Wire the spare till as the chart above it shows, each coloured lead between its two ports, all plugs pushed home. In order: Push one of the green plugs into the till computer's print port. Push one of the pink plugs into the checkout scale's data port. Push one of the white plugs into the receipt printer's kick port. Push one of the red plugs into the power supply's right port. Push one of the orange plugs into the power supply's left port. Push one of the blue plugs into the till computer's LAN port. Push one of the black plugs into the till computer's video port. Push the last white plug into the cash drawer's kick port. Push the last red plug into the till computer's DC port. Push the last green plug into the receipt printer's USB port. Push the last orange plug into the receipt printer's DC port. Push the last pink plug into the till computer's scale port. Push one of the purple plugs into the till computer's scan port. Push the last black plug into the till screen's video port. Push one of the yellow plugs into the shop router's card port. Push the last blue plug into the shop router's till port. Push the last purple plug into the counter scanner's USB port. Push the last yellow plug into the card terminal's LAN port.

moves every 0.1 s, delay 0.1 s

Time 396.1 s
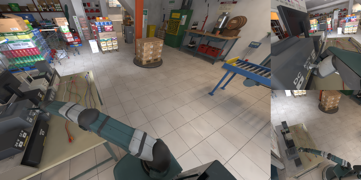C542 R316644345431565469461501592000t512538623i515562625m506540569e447596304 E472542

R492502490
R493499492m500497502
R492501492
Rm500497502
Rm500498503
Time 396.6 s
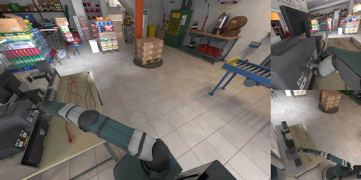C542 R315644345430565469460501592000t511540622i515563626m506537571e446598303 E472542

Ri504478492m500498503
Rm500498503
hold
R495501493
R496501497500500500500
R498501500499501500500
R500500501
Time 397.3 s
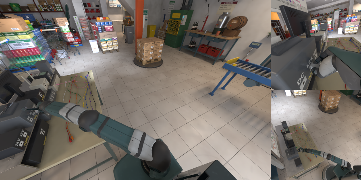C542 R315644345430565469461501592000t512540622i516564626m506535575e446599304 E472542

R502500502
R503500502
R502500502500500500500
hold
hold
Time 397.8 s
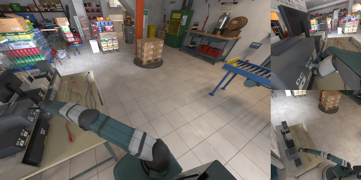C542 R317644347430565470461502592000t514539622i516563626m506535575e448597305 E472542

Rt503515494i502483494m500500501
Rt501505498i501494498
Rt500499500i500501500m500500499
Rt500497500i500504500m500500499
R501499501t500496500i500506500
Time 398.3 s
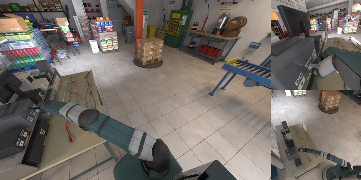C542 R316644346430565470461502592000t514536623i517564626m506535575e447597305 E472542

Rt500490501i499507500m500503502
Rt501488501i499503500m500506500
Rt501492501m500507499
Ri499499500m500506499
R503498500m500503499
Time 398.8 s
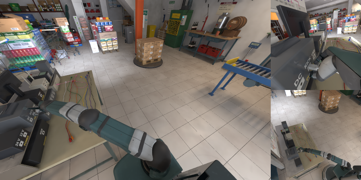C542 R317644347430565470462502592015t515525624i516570626m506541574e447597305 E472542

R506496502m500502500
R510493505501501500500
R512493506m500501501
R515490506
R516489506501501499500
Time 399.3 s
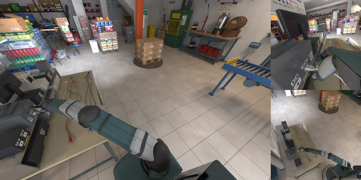C542 R321641348430565471462501593017t515525624i515569626m506543574e450590305 E472542

R515489506
R513492505500501499500
R508495503
hold
hold
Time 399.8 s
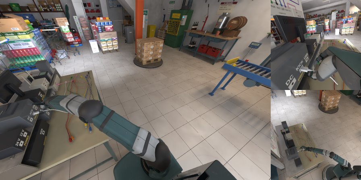C542 R327637351430566472464501593017t515525624i515569626m506544574e454581305 E472542

hold
hold
R512499506500501500500i500498499
R525497512500503500500t501505500i500494499m500500499
R538496514502503499500t501500500i500499500m501500500
R543497511505501498500t501505499i501494499m500500499
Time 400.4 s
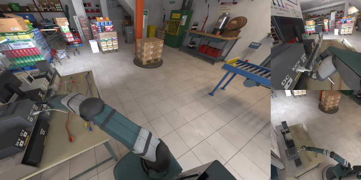C542 R332637353429566474466501594015t515525624i515568625m506544574e457576305 E472542

R539501502509496495500t500499500i500501500m500500501
R531504493512492492500
R523506488513490492500
R519507485513489492500
R516507483513489492500
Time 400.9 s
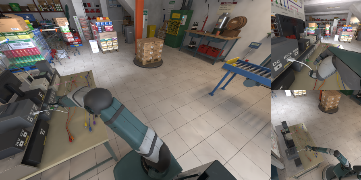C542 R351638354437576481458488590013t515527624i516566625m506543575e467562304 E472542

R514506483513489492500
R513507482513489492500
R512508481513488492500
R512508481512488493500
R512507481512488493500
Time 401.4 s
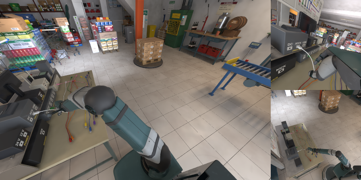C542 R359642345452587489438475574013t515526624i516567625m506543575e471557300 E472542

R512507481512488493500
R512508480512488493500
R512508480512488494500
R512507481513488494500
R512508480513487494500
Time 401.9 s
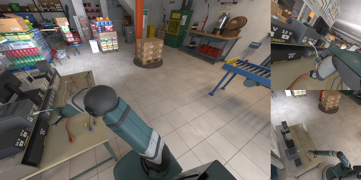C542 R366646335464593501421469552014t515526624i516567625m506543575e474553296 E472542

R512509480512488494500
R512509481512488494500
R512508481512487494500
R513508480512487494500
R513508480512487495500
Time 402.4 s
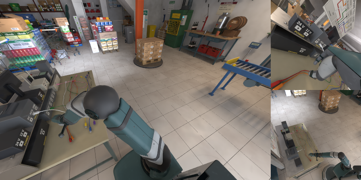C542 R373651326473595516408469525014t515526624i516567625m506543575e476550292 E472542

R513509480512487495500
R513509481512487495500
R513509481512487495500
R513509480512487495500
R514509480512487496500
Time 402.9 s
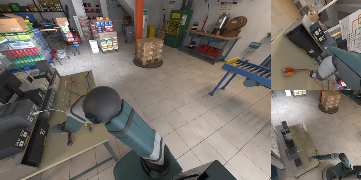C542 R380656316476592532403476495014t515526624i516567625m506543575e478548288 E472542

R514509480512487496500
R513509481512487496500
R513509481512486496500
R514509480512486496500
R515510480512487496500
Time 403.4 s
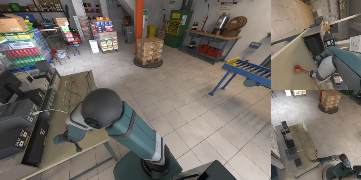C542 R387660307473584546406487467014t515526624i516567625m506543575e480547284 E472542

R514509482511487497500
R512508484510489498500
R507505490506493499500
hold
R500500499
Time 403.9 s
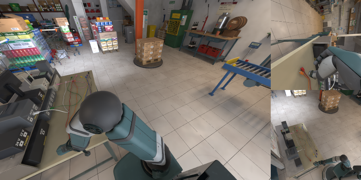C542 R393664299466576555415500447014t515526624i516567625m506543575e480546281 E472542

hold
hold
hold
B504500496
B516500484
B533499467
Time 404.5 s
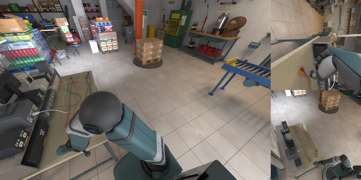C542 R393664299466576555415500447014t515526624i516567625m506543575e480546281 E472542

R499501504 B545498453
R499501504 B550498449
B547498453
B537499463
B520499479
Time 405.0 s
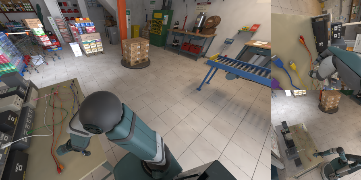C542 R394664299466577555415500447014t515526624i516567625m506543575e481546278 E472542

R501499498 B507500499
R502498496 B504500519
B507500538
R499501501 B511500552
B513501562
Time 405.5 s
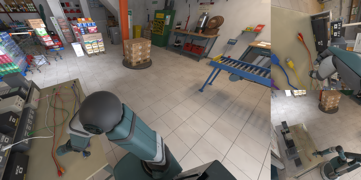C542 R393664298466577554415500447014t515526624i516567625m506543575e481546281 E472542

B514501567
B514501565
R500500500 B513500557
B510500545
R500500500 B506500528
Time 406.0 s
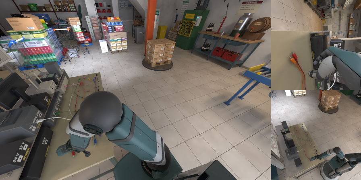C542 R393664298466577554415500447014t515526624i516567625m506543575e481546281 E472542

B502500511
R500500501
hold
hold
R498511501495504501500 B500500500
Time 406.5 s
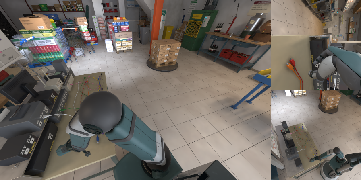C542 R393664299466577554415500447014t515526624i516567625m506543575e480546281 E472542

R496521503491508502500
R494527504488510502500
R495528503488510502500
R496526502491508502500
R497522502494506502500
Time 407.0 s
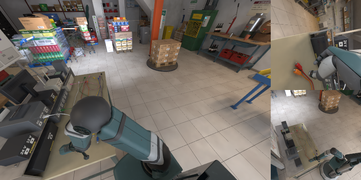C542 R391676300471584545408489462014t515526624i516567625m506543575e471553283 E472542

R499518501496503501500
R500514500
R500510500
R500508500
R502504501500500500500
